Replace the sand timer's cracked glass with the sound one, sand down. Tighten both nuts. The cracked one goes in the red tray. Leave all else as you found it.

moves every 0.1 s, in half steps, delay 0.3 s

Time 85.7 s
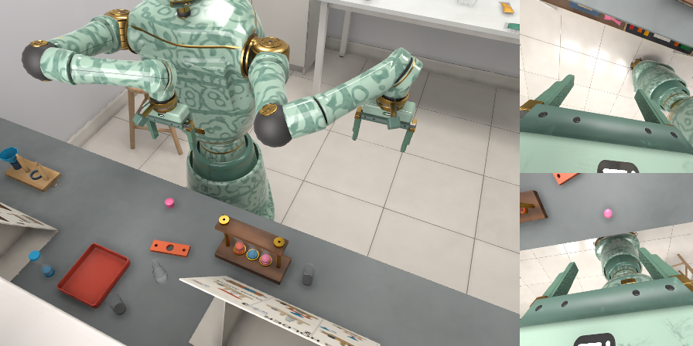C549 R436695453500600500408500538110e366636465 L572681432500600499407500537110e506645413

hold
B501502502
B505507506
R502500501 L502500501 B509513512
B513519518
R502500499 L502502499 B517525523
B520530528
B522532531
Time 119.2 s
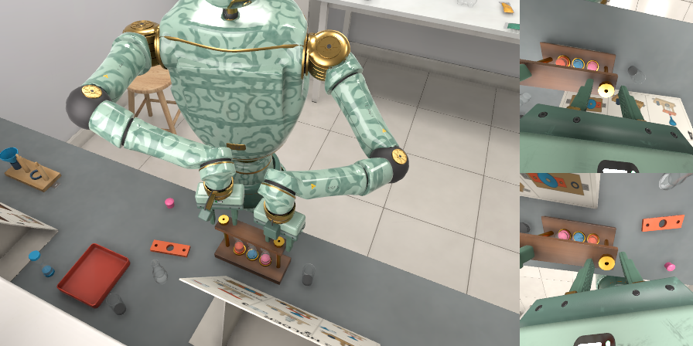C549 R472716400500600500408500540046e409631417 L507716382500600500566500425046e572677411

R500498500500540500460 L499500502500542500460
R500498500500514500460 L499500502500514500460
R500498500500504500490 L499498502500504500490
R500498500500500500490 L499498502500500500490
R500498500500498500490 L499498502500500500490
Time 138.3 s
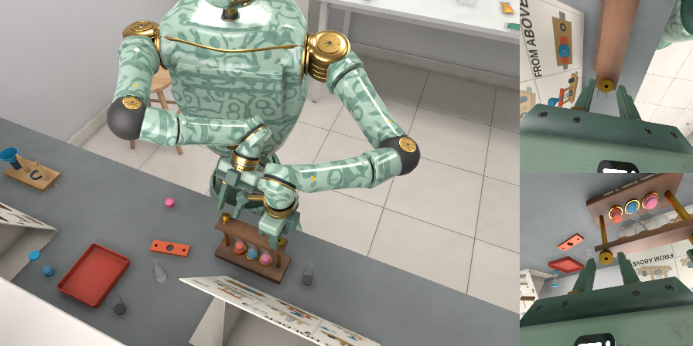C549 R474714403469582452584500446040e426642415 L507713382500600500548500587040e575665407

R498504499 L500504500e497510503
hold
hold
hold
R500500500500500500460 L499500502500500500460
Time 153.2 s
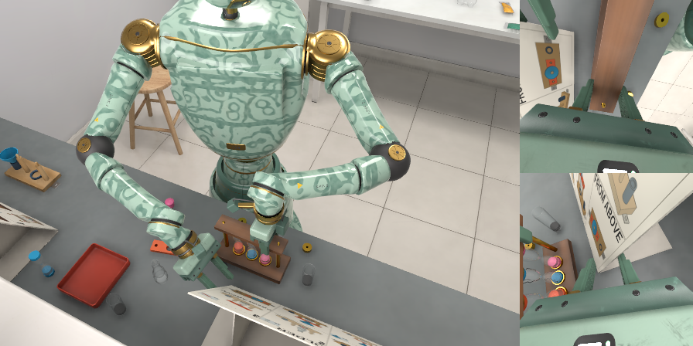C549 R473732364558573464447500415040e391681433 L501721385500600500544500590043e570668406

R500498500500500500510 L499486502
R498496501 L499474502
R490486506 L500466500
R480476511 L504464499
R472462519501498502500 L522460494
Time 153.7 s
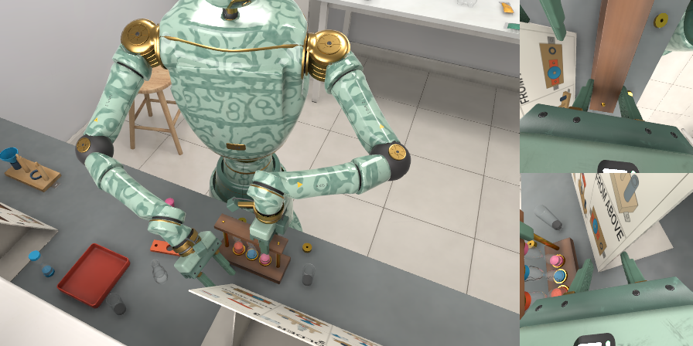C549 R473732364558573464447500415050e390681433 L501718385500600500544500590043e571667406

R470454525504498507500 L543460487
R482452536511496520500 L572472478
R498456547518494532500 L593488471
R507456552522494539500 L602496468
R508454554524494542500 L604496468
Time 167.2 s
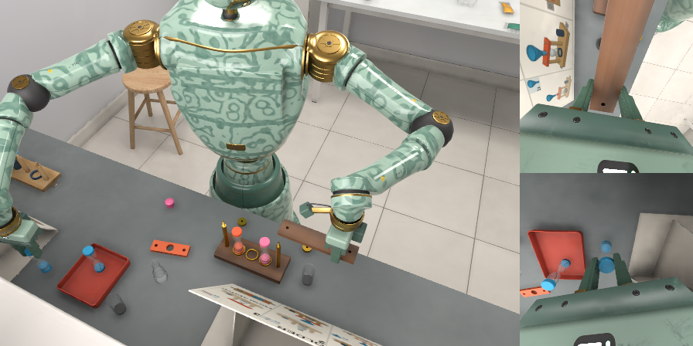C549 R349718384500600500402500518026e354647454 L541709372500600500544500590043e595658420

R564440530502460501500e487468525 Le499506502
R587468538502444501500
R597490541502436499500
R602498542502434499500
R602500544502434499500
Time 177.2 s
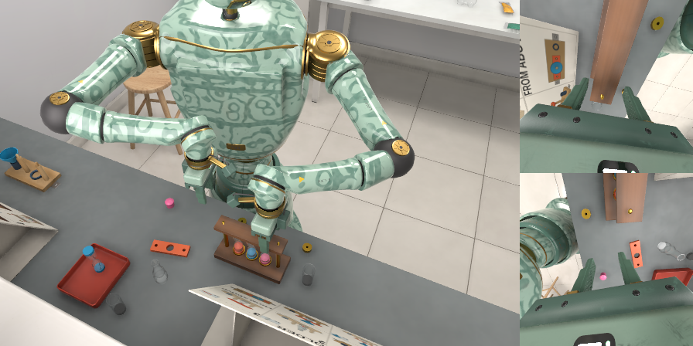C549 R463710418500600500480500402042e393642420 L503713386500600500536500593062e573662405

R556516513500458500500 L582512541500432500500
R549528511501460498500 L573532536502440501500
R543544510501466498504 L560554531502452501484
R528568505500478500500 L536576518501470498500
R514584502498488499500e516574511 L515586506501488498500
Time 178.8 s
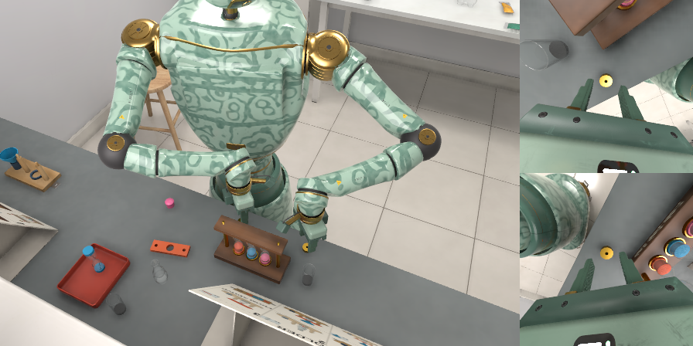C549 R481741422500600500531500405046e412669421 L527741398500600500468500595046e594670423

R500536500500500500493 L500534500500500500493
R499532502 L499530502
R500520500 L500520500
R499510502 L500512500
R500504500
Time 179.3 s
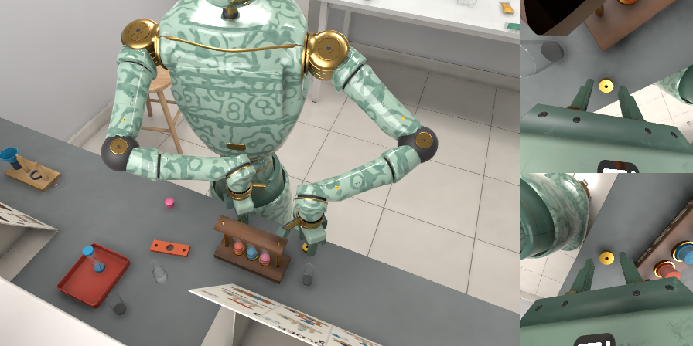C549 R481748422500600500531500405039e413675423 L528748398500600500468500595039e592674424

L500500500
hold
R500500500500500500461 L499500502500500500461
hold
hold
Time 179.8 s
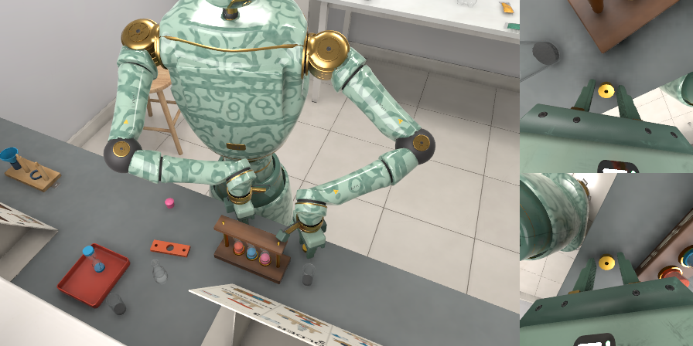C549 R481750422500600500531500405039e413676423 L527750397500600500468500595039e592675424

R499498502 L500498500
hold
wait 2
R500482500500498500500 L500482500500498500500
R500458500500492500500 L500460500500494500500
R499430502500470500500 L500432500500480500500
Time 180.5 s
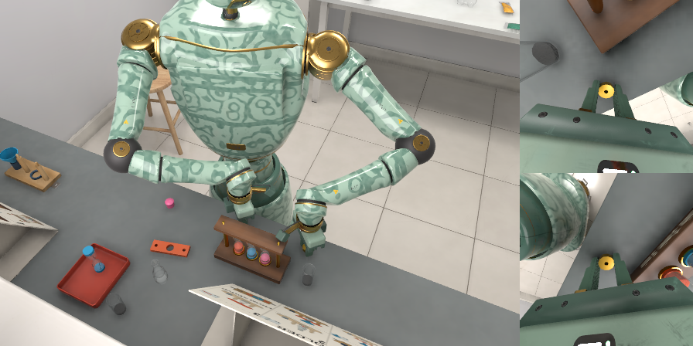C549 R481750422500600500531500405026e413676423 L527750398500600500468500595025e592675424

R501412504500448500500 L499414502500464500500
R501396502500436500500 L499400502500454500500
R500392500501430502500 L498394501500450500500
R496394493501422502500 L493394496500446500500
R491400481501414502500e486452492 L481400487500440500500
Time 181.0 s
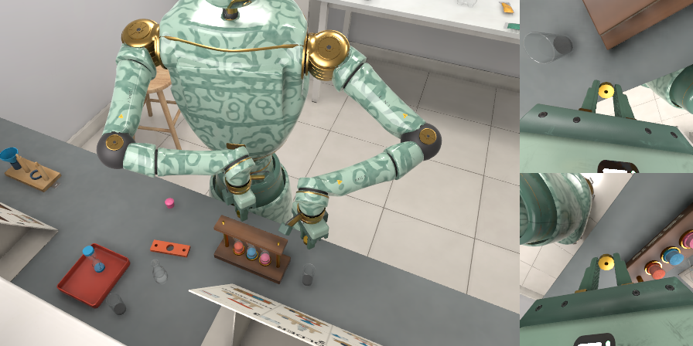C549 R481734422501600499555499417026e411663419 L528735398500600500451500587025e595666423

R481422457502406501500 L458420470500428500500
R471450438502402501500 L435444455500422500500
R465476424502404501500 L423470448500424500500
R465492424500412500500 L425488448500434500500
R473500441500432500500 L444498462499452502500
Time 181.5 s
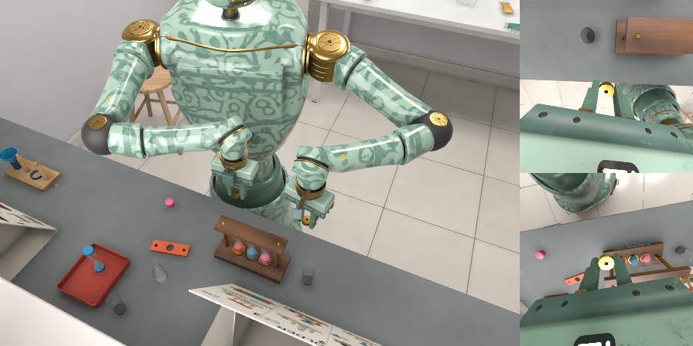C549 R479710415500600500598500479026e406653417 L522710393500600499412500547025e589654413

R482500460498454499500 L463498475498470501500
R493498481498478499500 L482498489498484501500
R497500495
hold
R500498500499500502500
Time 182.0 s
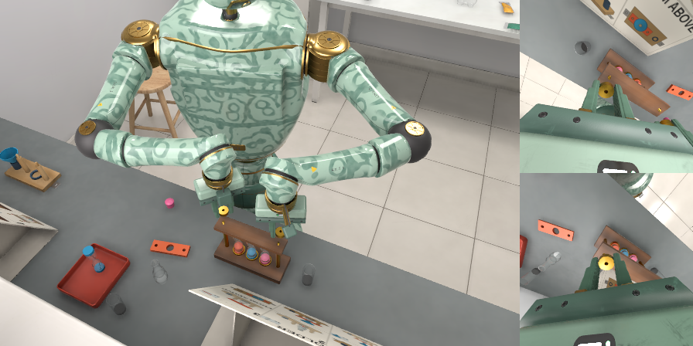C549 R472708400500600500592500540026e403659419 L507708383500600500400500503025e576652404

hold
R499498502500500500500
R499502502 L500502500
R500514500 L498514499
R500526500 L499526498
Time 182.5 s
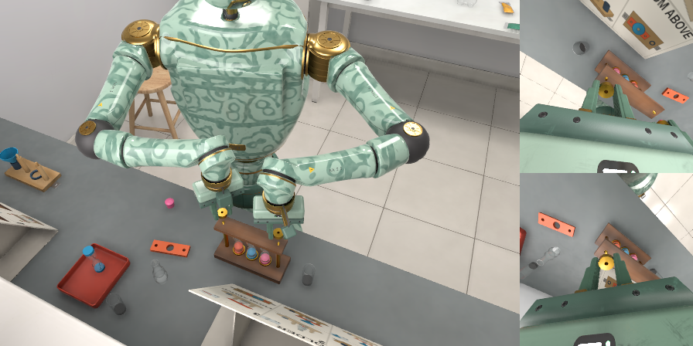C549 R471708399500600500591500541026e403658419 L506708383500600500400500501025e576652404

R500528500 L501530498
R499524502 L501526498
R499520502e502524507 L500520500
R499516502 L499514502
R500508500 L501510502
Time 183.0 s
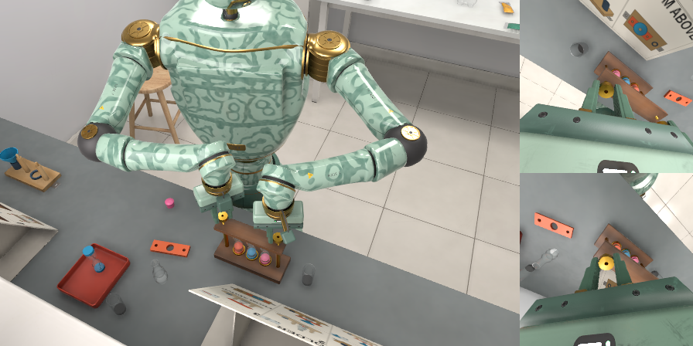C549 R471714399500600500591500541026e403663420 L506714382500600500400500501025e575655405

hold
hold
L501494502
L501478502
L500464500
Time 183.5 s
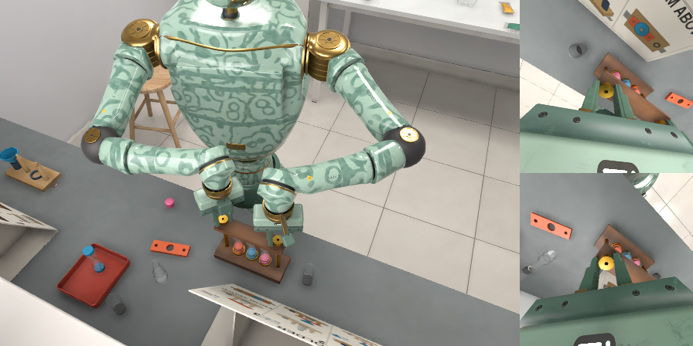C549 R471716399500600500591500541025e403665421 L506715382500600499400500501025e575656405

L500464500
L500476500
hold
hold
hold
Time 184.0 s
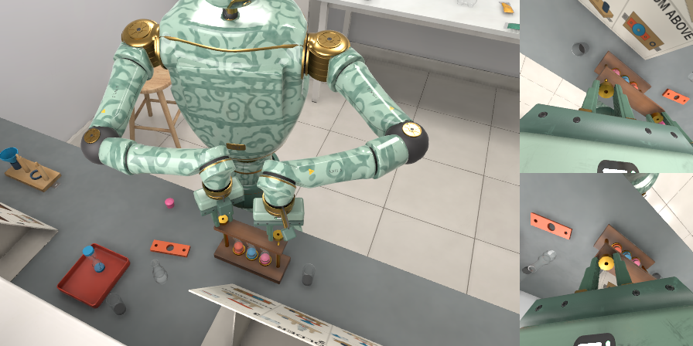C549 R471716399500600500591500541025e403665421 L506708382500600500400500502025e576652404

hold
L498514499
L498528499
L500530500
L501524498
L501520498
L500516500
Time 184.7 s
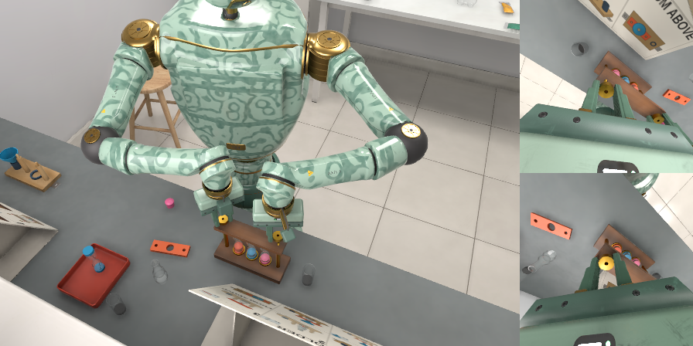C549 R471716399500600500591500541025e403665421 L506712382500600500400500502025e575654405

L499510502
hold
hold
L499494502
L499478502
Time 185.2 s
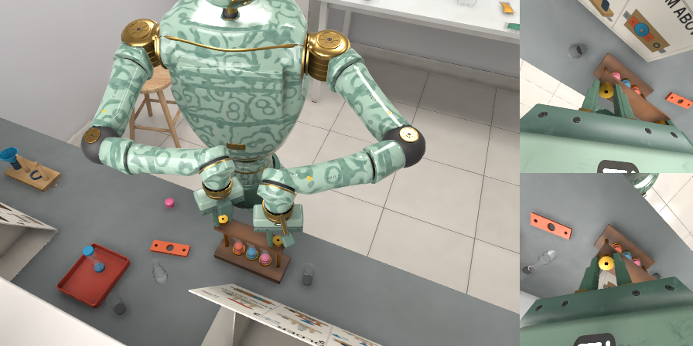C549 R471716399500600500591500541025e403665421 L506715382500600499400500502025e575656405

L500464500
L502464501
L500478500
L500490500
L500498500
hold
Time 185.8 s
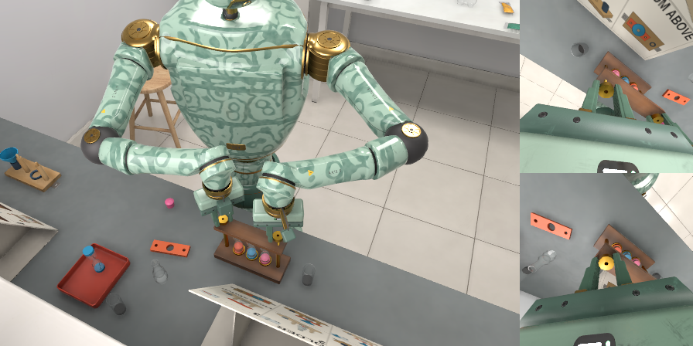C549 R471716399500600500591500541025e403665421 L506709382500600500400500502025e575651404

hold
hold
L499514502
L501528504e499524504
L501530504
L499524502
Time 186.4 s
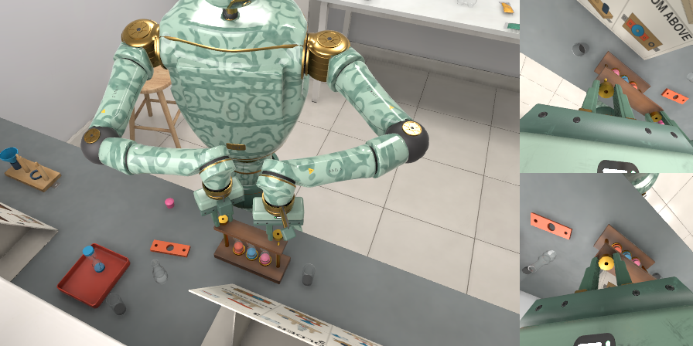C549 R471716399500600500591500541025e403665421 L506709382500600500400500502025e575652404

L500520500
L500516500
L500510500
hold
hold
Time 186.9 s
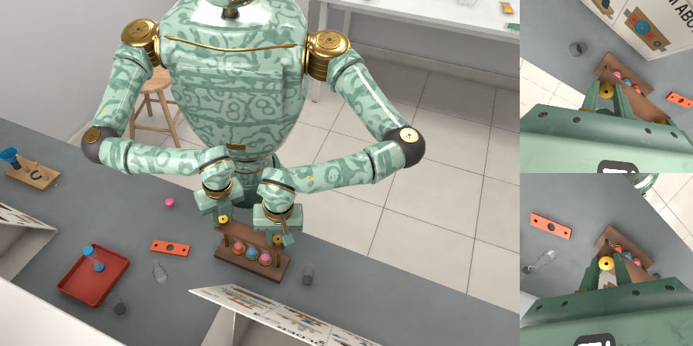C549 R471716399500600500591500541025e403665421 L506715383500600500400500501025e575656405

hold
L502508499
hold
L503508497
hold
L504508495
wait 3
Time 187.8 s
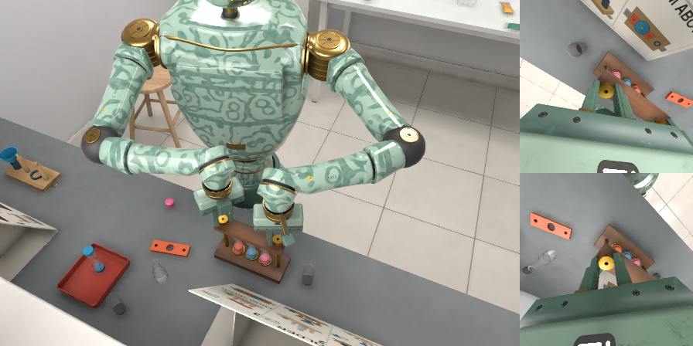C549 R471716399500600500591500541025e403665421 L506715382500600500400500502025e575656405

L503502497
L502498499
hold
L500500500
L502506501
L502508501
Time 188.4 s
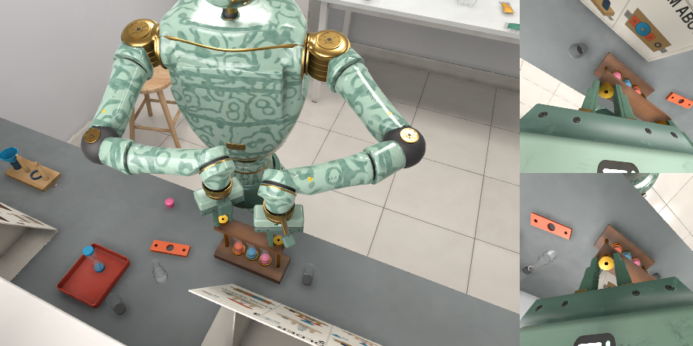C549 R471716399500600500591500541025e403665421 L507715382500600500400500501025e575656405

L500506500
L500504500
hold
hold
R500504500500526500500 L500504500500528500500
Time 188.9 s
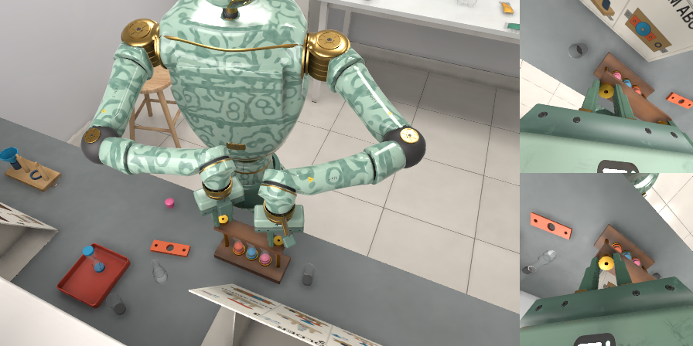C549 R471716399500600500591500541025e403665421 L507716382500600500400500502025e575656405

R500504500500554500500 L499504502500554500500
R500504500500568500500 L499504502501566498500
R500504500498570499500 L499504502501570498500
R500504500498584499500 L499504502502586499500
R500504500500600500500 L499504502502600499500e496526505
R500504500500608500500 L499504502501606498500
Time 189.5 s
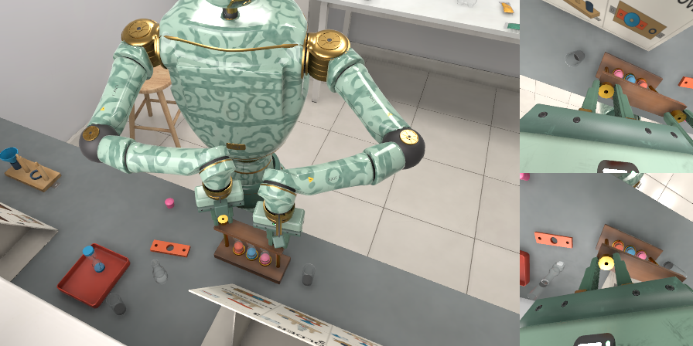C549 R471716399500600500600500505025e403662420 L506716382500600499407500538025e575658406

R498504499500610500500 L501504502501608498500
R498504499500608500500e501480496 L501504502501610498500
R498504499500608500500 L501504502501610498500
R498504499500610500500 L502504501501610498500
R498504499498610499500 L502504501501608498500
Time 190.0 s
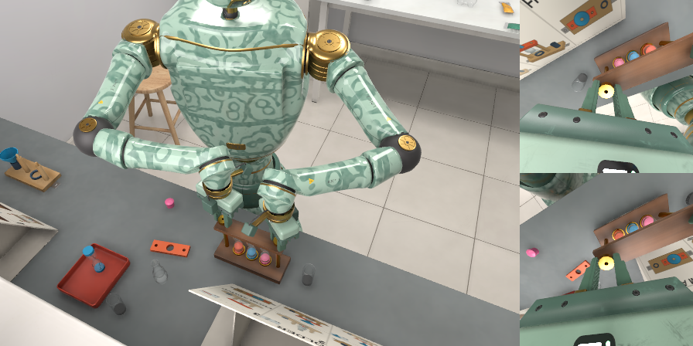C549 R471716399500600500565500424025e403655418 L506716382499600500473500596025e575664407

R499504498498610499500 L502504501501608498500e494528507
R499504498500610500500 L502504501501610498500
R498504499500610500500 L502504499501610498500
R498504499498610499500 L502504499501610498500
R498504499500608500500 L502504499501610498500
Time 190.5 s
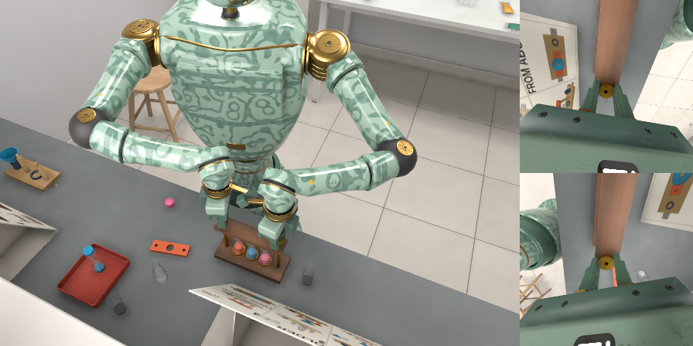C549 R471716399501600500472500404025e404647417 L506716383499600500566501575025e574670409

R498504499500608500500 L502504499501608496500e490528508
R498504499500610500500 L502504499501608496500
R498504499500610500500 L501504498501608498500
R498504499500610500500 L501504498501610498500
R498504499498610499500e513474499 L501504498501610498500e487530511
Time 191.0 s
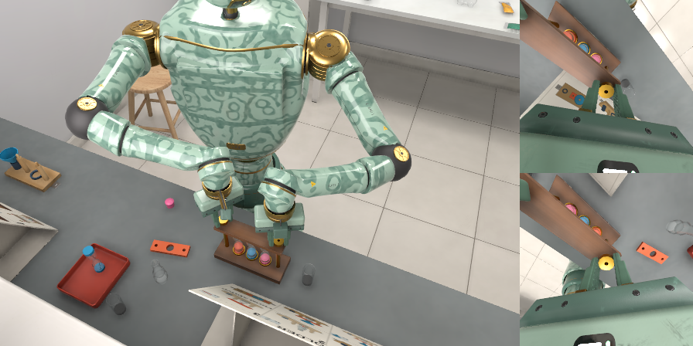C549 R471716399501600500404501471025e405639417 L507716383500600500599500486025e572675410

R499504498498608499500 L499504498501610498500
R499502498500600500500 L499504498501602498500e491514504
R499502498500566500500 L499504498501566498500
hold
R499502498498506499500
